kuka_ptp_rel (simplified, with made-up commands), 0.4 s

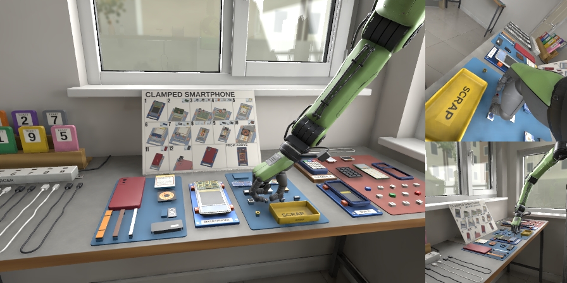R joints -53 47 80 10 47, 131 -460 4, 0 0 -100, 100 0 0, 4, tips 17 33 107, 18 61 107, 6 44 74, -10 40 66. Torso joints 832. Base. Camera 383 94 375, -16 -93 -32, -99 17 2

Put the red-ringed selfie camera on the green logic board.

PTP_REL {A1 0.00, A2 0.03, A3 0.19, A4 -0.19, A5 0.02}
GRIP(0.0)
SET_thumb({thumb_x -0.1, thumb_y 4.8, thumb_z 0.0})
SET_index({index_x 1.0, index_y -6.1, index_z 0.1})
